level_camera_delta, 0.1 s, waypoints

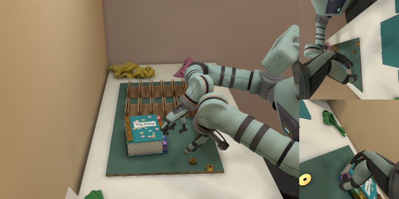R 66 689 1122, -3 100 7, -97 -1 -26, 23, tips 14 14 91, 14 64 91, 5 36 62. L 101 598 892, -56 82 9, -46 -22 -86, 26, tips 13 -20 105, 20 -59 105, 6 -59 105. Base. Camera 800, -1 44 90, 100 3 0

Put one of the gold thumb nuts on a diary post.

R564503458497494497499t500500500i500500500m500500500 L500500499500500500499t500499500i500499500m500500500 B500500499
